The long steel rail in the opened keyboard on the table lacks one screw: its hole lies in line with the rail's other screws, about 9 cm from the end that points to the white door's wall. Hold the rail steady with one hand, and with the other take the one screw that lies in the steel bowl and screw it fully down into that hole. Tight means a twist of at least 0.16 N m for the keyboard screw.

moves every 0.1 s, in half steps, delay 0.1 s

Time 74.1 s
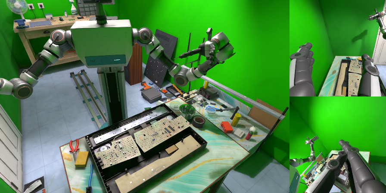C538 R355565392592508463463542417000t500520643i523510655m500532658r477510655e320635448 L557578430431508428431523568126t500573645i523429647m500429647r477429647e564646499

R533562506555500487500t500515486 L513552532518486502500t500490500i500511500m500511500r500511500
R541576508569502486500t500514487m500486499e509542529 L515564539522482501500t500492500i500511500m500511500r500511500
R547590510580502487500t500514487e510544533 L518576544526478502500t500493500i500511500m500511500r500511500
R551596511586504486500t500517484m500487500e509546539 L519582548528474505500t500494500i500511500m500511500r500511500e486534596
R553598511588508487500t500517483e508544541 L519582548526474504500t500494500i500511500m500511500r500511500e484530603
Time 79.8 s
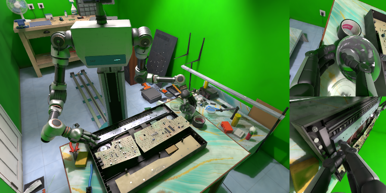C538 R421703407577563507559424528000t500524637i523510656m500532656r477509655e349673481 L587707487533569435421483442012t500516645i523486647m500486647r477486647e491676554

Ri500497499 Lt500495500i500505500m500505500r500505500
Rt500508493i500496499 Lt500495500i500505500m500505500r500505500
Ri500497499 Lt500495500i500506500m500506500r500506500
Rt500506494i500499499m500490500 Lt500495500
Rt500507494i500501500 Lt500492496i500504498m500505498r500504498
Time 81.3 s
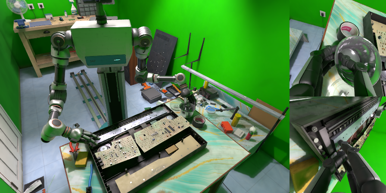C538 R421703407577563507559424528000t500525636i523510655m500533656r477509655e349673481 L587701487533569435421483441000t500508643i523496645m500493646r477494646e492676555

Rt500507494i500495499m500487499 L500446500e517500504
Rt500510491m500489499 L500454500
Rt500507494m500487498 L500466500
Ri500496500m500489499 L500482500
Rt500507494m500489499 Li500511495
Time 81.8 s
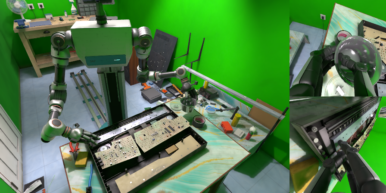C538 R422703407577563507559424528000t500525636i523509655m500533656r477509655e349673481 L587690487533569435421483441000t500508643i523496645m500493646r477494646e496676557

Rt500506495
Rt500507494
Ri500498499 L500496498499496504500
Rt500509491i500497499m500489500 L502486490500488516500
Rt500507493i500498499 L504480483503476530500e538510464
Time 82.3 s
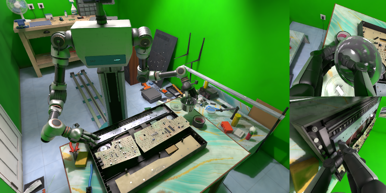C538 R421702407577563507559424528000t500525636i523508656m500533656r477509655e349673481 L587688487533569436423480440000t500508643i523496645m500493646r477495646e498676555

Rt500507494 L504482474506466541500e549512446
Rt500506495i500500499m500488499 L504486468507458547500e552512433
Rm500487499 L503486464508450549500e563504446
Rt500507494i500501499m500489499 L502488459509444548500e577494474
Rt500506495i500501499m500487498 L500490457509442546500e582488485
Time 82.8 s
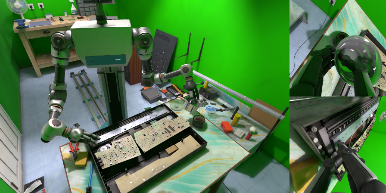C538 R421702407577563507559424528000t500525636i523507655m500533656r477509655e349673481 L588685480524582448457462418000t500508643i523496645m500493646r477495646e509678543

Rt500508494i500502499m500489499 L500492452508440543500e581486481
Rt500507494m500489499 L500492449507438539500e575482473
Rt500509492i500502498 L503494445506438534500e568482468
Rt500507494i500502498 L504496441504436532500i500510495m500518491r500515492e563480462
Ri500504499 L507498438501434529500e556480458
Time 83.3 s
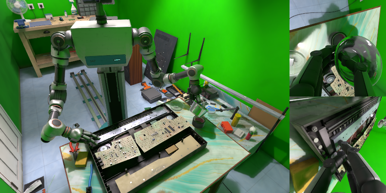C538 R421703407577563507559424528000t500525636i523510655m500533656r477509655e349673481 L588683467515593466523464410000t500508643i523496645m500493646r477495646e530674537

Ri500507501 L510502435500434527500e550480457
Rt500506495i500502502 L511504431496436524500e544478457
Ri500503503 L516506428493436521500e537478458
Ri500494501 L518510426491434520500e533480459
Ri500494500 L523512425487434519500e529480460
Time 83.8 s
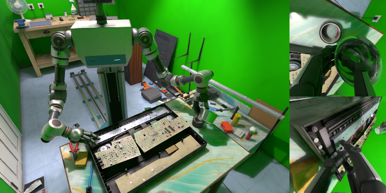C538 R421703407577563507559425528000t500525636i523516656m500533656r477509655e349673481 L592684447510596473582476447000t500508643i523496645m500493646r477495646e545667523

Rt500506494 L528512422483434518500e526480461
L532514423481434518500e523480465
Ri500501500m500489500 L535514424477436519500e521480466
L538514423474436520500e518480469
L541514426472436522500e519480472
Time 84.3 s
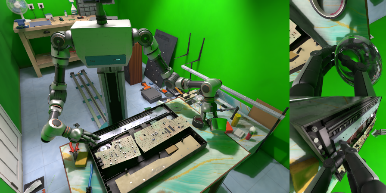C538 R421703407577563507559425528000t500525636i523512656m500534656r477509655e349673481 L600688426511593465599491508000t500508643i523496645m500493646r477495646e552661512

Ri500497499m500488499 L545514429468438523500e518482476
Rt500508494 L548514434467442525500e517482480
Rt500506495 L545514443467446525500e519480482
Rt500508494 L543512453470454521500e507486479
Ri500497499 L536510462474462520500
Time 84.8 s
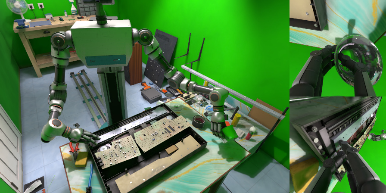C538 R422703407577563507559424528000t500525636i523511656m500533656r477509655e349673481 L613692408515584448579521557000t500508643i523496645m500493646r477495646e557655505

Rt500505496 L525510473478472515500
Rt500507494m500489498 L508512492477486500500
Rt500505496 L496512507480496491500
Ri500496499 L493510511486500490500t500476486i500510496m500519490
Rm500488499 L496506507491500494500
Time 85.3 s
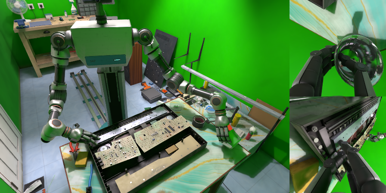C538 R422703407577563507559424528000t500526636i523510655m500533655r477509655e349673481 L617695404519575436568537564000t500508643i523496645m500493646r477495646e553659505

Ri500496499
Rt500505496 L500500500499500498500i500512495
Rm500488500
Rt500504495i500496499
Rm500488500 L498502501499500498500
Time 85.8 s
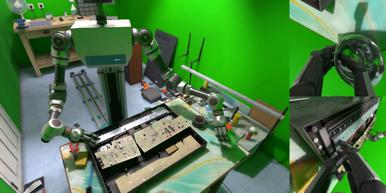C538 R421703407577563507559424528000t500526636i523509655m500534656r477509655e349673481 L617696405522571433569537562000t500508643i523495646m500493646r477496645e551661508

Ri500495499m500488500 L495508505493500494500
Rt500505495m500489500 L494510509488500491500
L491510510486500490500
Rt500506495i500496500m500487499 L493508511486500490500
Rt500507494m500489499 L494506509488500491500
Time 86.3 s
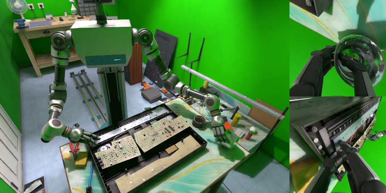C538 R421703407577563507559424528000t500524636i523509655m500533656r477509655e349673481 L615698406526564427571538559000t500508643i523495646m500493646r477496645e545666513

Rm500488498 L494504509490500491500
Rt500508494i500494499m500489499 L494502507490500491500
Rt500506495i500492498m500490499 L497502505491500494500
Rt500508494i500491497 L497500505493500494500
Rt500507495i500498499m500489499 L495500505493500494500
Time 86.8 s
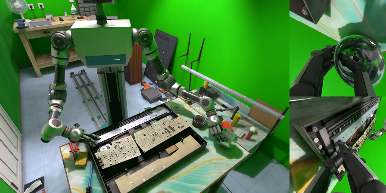C538 R421702407577563507559424528000t500525636i523507655m500533656r477509655e349673481 L614698408530555422574538555000t500508643i523495646m500493646r477496645e541669517

Rt500507494i500500499 L497500503495500495500i500512494r500513494
Rt500505496 L498500501497500497500
Rt500507494i500501500
Rt500505496i500502499
Rm500488498
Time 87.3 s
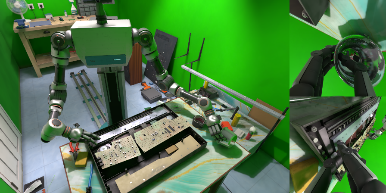C538 R421702407577563507559424528000t500526636i523507655m500534656r477509655e349673481 L613698409531551420575538554000t500508643i523496646m500493646r477496646e540670518

hold
Rt500505496i500500499
Ri500501500m500488499
Ri500503500m500488500
Rt500504496
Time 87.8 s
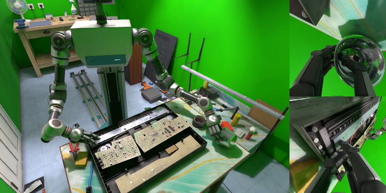C538 R421703407577563507559424528000t500526636i523510655m500533655r477509655e349673481 L613698409531551420575538554000t500508643i523496646m500493646r477496646e540670518

Ri500498500m500488500
Rt500504495i500498501m500488500
Rt500505495
Ri500498500m500489500
hold
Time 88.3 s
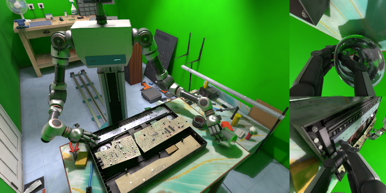C538 R421703407577563507559424528000t500525636i523511656m500533656r477509655e349673481 L613698409531551420575538554000t500508643i523496646m500493646r477496646e540670518

Ri500498500m500487498
Ri500498500m500488499
Ri500497499m500487498
Ri500498500m500490499
Rt500506496
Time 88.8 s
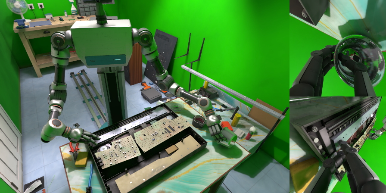C538 R421703407577563507559424528000t500525636i523510656m500533656r477509655e349673481 L613698409531551420575538554000t500508643i523496646m500493646r477496646e540670518

Ri500497499m500489499
Rt500505495i500498499 Li500513493m500520489
Rt500506494i500497499m500489500 L500498498501500502500
Rt500505495i500499500 L506492491510500509500
L511484482523500516500
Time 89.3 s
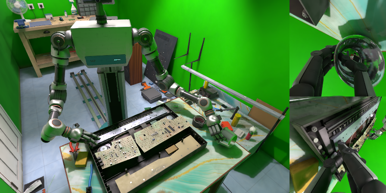C538 R422702407577563507559424528000t500525636i523508656m500533656r477509655e349673481 L613698409531552420575539554000t500508643i523496646m500493646r477496646e540669517

Ri500500499 L517476473533500523500
Ri500500499m500488499 L514470479540504520500
Ri500502499 L490474508541520500500
Ri500498498m500489499 L466482539538538479500t500477487i500512494
L451484556536550470500e529490550
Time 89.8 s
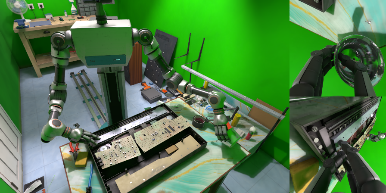C538 R422703407577563507559424528000t500525636i523511655m500533656r477509655e349673481 L615693406520576438574530560000t500508643i523496646m500493646r477496646e554659508

Rt500506496i500494498m500489499 L448484561537558468500e532486555
R500500500i500497499 L449488565536562470500
L452488568535564474500
L455488573533564475500
Rt500505495i500498500 L458486576530566479500
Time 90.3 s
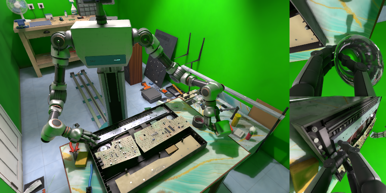C538 R421703407577563507559424528000t500525636i523509654m500533656r477509655e349673481 L602689423516589458598490517000t500508643i523496646m500494646r477496646e563654524

L462486577526568480500
Ri500497500 L468486577521568481500e528458569
Ri500496500 L472488578519570480500e521458571
Ri500497500 L475488576516570479500
Ri500496499 L480490573511568480500
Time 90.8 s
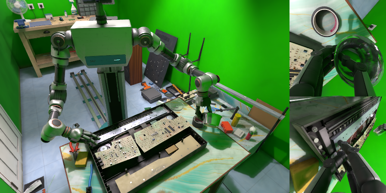C538 R421703407577563507559424528000t500525636i523508655m500533656r477509655e349673481 L592686446514595471581472448000t500508643i523496646m500493646r477496646e572640547

Ri500498500m500489499 L484492572509568480500
Rt500505496i500499500 L489494569508568475500
L492498564505568472500
Ri500499500 L493500560501566471500
L496502557500564469500
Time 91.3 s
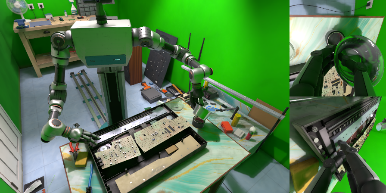C538 R421702407577563507559424528000t500525636i523508655m500533656r477509655e349673481 L588684463516594469532465412000t500508643i523496646m500494646r477496646e572631564

Ri500499500 L499502553499564465500e451498579
Rt500505495i500499500 L500504549498564460500e432520576
Ri500499500 L501506544497562456500e413540569
Ri500501500m500489500 L500508541495560453500e400550562
Ri500498499 L499508537496554451500e396548552
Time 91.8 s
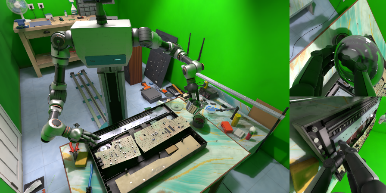C538 R421703407577563507559424528000t500525636i523509656m500533656r477509655e349673481 L588685478526584453458466415000t500508643i523496646m500494646r477496646e551635588

L499510531498550450500e403538542
Ri500499500m500489499 L496518526499544454500e414530532
Ri500499500 L497528522501534463500e431522522
Rm500487498 L497542512501518480500e457518508
Rt500506496i500499500m500489499 L500554502e481516495
